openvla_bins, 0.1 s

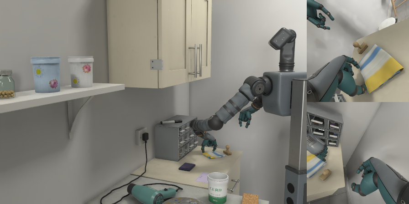R 574 148 1980, -14 99 7, -46 -13 88, 20, tips 15 23 124, 15 71 126, 6 43 75, -10 40 66, -21 39 60. L 348 304 1970, -2 90 44, -94 14 -33, 36, tips 15 -12 124, 21 -82 126, 6 -44 74, -10 -40 66, -21 -39 60. Camera 621, -1 -99 -15

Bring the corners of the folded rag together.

128 128 128 128 128 128 52 128 128 128 128 128 128 128 128 128 128 128 128 128 128 128 128 129 128 128 128 128 95 128 128 128 128 128 128 128 128 128 128 128 128 128 128 128
